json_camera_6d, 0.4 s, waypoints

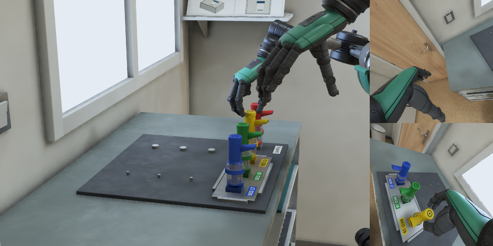R 172 -35 1510, 2 96 27, -93 12 -35, 39, tips 15 20 124, 24 73 125, 6 74 125, -10 41 60, -22 41 53. L 187 -53 949, 2 96 28, 99 -5 10, 96, tips 15 12 123, 21 -106 124, 4 -106 125, -13 -107 122, -28 -104 102. Base. Camera 553, -2 -96 -28
{"right": {"position": [0.172, -0.035, 1.510], "rotation": [0.370, 0.245, -0.896, -0.929, 0.116, -0.352], "gripper": 0.039, "thumb": [0.015, 0.020, 0.124], "index": [0.024, 0.073, 0.125], "middle": [0.006, 0.074, 0.125], "ring": [-0.010, 0.041, 0.060], "little": [-0.022, 0.041, 0.053]}, "left": {"position": [0.187, -0.053, 0.949], "rotation": [-0.109, -0.275, 0.955, 0.994, -0.054, 0.098], "gripper": 0.096, "thumb": [0.015, 0.012, 0.123], "index": [0.021, -0.106, 0.124], "middle": [0.004, -0.106, 0.125], "ring": [-0.013, -0.107, 0.122], "little": [-0.028, -0.104, 0.102]}, "base": [0.000, 0.000, 0.000]}

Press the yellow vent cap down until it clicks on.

{"right": {"position": [0.172, -0.048, 1.508], "rotation": [0.370, 0.253, -0.894, -0.929, 0.118, -0.351], "gripper": 0.021, "thumb": [0.015, 0.029, 0.124], "index": [0.024, 0.064, 0.125], "middle": [0.006, 0.064, 0.125], "ring": [-0.010, 0.040, 0.066], "little": [-0.021, 0.039, 0.059]}, "left": {"position": [0.187, -0.053, 0.949], "rotation": [-0.109, -0.275, 0.955, 0.994, -0.054, 0.098], "gripper": 0.096, "thumb": [0.015, 0.012, 0.123], "index": [0.021, -0.106, 0.124], "middle": [0.004, -0.106, 0.125], "ring": [-0.013, -0.107, 0.122], "little": [-0.028, -0.104, 0.102]}, "base": [0.000, 0.000, 0.000]}
